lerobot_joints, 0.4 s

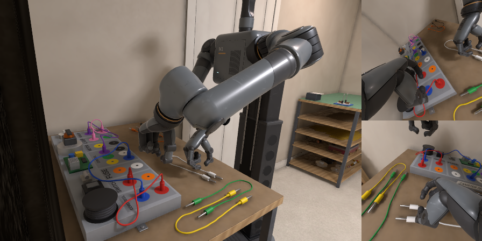R joints 36 -1 -79 85 3 -67 99, 396 272 37, -14 40 -90, 99 9 -11, 9, tips 18 28 108, 26 64 109, 6 44 75, -13 40 67. L joints 62 73 -85 56 -34 68 80, 595 381 154, 0 0 -100, -24 97 0, 9, tips 17 -28 107, 26 -64 109, 6 -44 75, -13 -40 67. Torso joints 752. Base. Camera 762 864 408, -40 -87 -28, -91 41 4
{"right_j1.pos": 36.2, "right_j2.pos": -1.3, "right_j3.pos": -78.9, "right_j4.pos": 84.6, "right_j5.pos": 3.1, "right_j6.pos": -66.8, "right_j7.pos": 99.3, "right_grip.pos": 9, "right_thumb_x.pos": 17.6, "right_thumb_y.pos": 28.4, "right_thumb_z.pos": 107.8, "right_index_x.pos": 25.5, "right_index_y.pos": 64.4, "right_index_z.pos": 109.0, "right_middle_x.pos": 5.6, "right_middle_y.pos": 43.6, "right_middle_z.pos": 75.3, "right_ring_x.pos": -13.1, "right_ring_y.pos": 40.4, "right_ring_z.pos": 67.0, "left_j1.pos": 61.7, "left_j2.pos": 73.0, "left_j3.pos": -85.4, "left_j4.pos": 55.6, "left_j5.pos": -33.7, "left_j6.pos": 68.0, "left_j7.pos": 80.2, "left_grip.pos": 10, "left_thumb_x.pos": 17.4, "left_thumb_y.pos": -28.2, "left_thumb_z.pos": 107.0, "left_index_x.pos": 25.5, "left_index_y.pos": -64.3, "left_index_z.pos": 108.9, "left_middle_x.pos": 5.6, "left_middle_y.pos": -44.0, "left_middle_z.pos": 75.1, "left_ring_x.pos": -13.1, "left_ring_y.pos": -40.1, "left_ring_z.pos": 66.6, "t1.pos": 751.9, "forward.pos": 0.0, "left.pos": 0.0, "turn_left.pos": 0.0}

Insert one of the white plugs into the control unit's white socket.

{"right_j1.pos": 41.5, "right_j2.pos": -3.7, "right_j3.pos": -85.5, "right_j4.pos": 76.9, "right_j5.pos": 4.8, "right_j6.pos": -63.3, "right_j7.pos": 109.8, "right_grip.pos": 9, "right_thumb_x.pos": 17.5, "right_thumb_y.pos": 28.7, "right_thumb_z.pos": 107.6, "right_index_x.pos": 25.4, "right_index_y.pos": 64.4, "right_index_z.pos": 109.4, "right_middle_x.pos": 5.6, "right_middle_y.pos": 43.6, "right_middle_z.pos": 75.2, "right_ring_x.pos": -13.2, "right_ring_y.pos": 40.5, "right_ring_z.pos": 67.0, "left_j1.pos": 61.8, "left_j2.pos": 73.2, "left_j3.pos": -85.4, "left_j4.pos": 55.9, "left_j5.pos": -33.8, "left_j6.pos": 67.9, "left_j7.pos": 80.4, "left_grip.pos": 10, "left_thumb_x.pos": 17.3, "left_thumb_y.pos": -28.3, "left_thumb_z.pos": 107.0, "left_index_x.pos": 25.6, "left_index_y.pos": -64.9, "left_index_z.pos": 108.9, "left_middle_x.pos": 5.6, "left_middle_y.pos": -44.0, "left_middle_z.pos": 75.0, "left_ring_x.pos": -13.2, "left_ring_y.pos": -40.1, "left_ring_z.pos": 66.9, "t1.pos": 751.4, "forward.pos": 0.0, "left.pos": 0.0, "turn_left.pos": 0.0}
